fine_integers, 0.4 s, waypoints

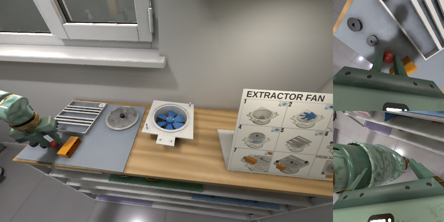R 140 -221 609, 19 52 -83, 61 -73 -31, 110. L 398 505 839, 4 1 -100, 55 -83 1, 28. Base. Head 7 44. Camera 187 11 1285, 71 9 -70, 13 -99 0
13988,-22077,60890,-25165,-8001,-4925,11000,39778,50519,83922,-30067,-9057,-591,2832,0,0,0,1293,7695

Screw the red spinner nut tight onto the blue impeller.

13973,-22094,60887,-25162,-8002,-4929,11000,43043,46382,87812,-30424,-10032,-4601,116,-3,-2,0,1277,7712
